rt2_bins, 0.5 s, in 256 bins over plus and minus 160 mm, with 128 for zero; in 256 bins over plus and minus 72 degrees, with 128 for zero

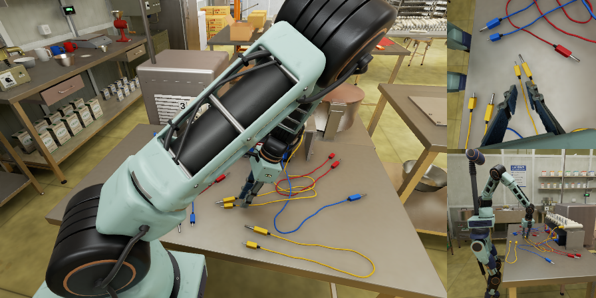R 385 -164 891, -7 35 -94, 98 20 0, 25. Base. Camera -110 -181 1465, 79 13 -60, 14 -99 -3

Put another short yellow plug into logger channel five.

0 124 145 120 128 128 128 209 128 128 128
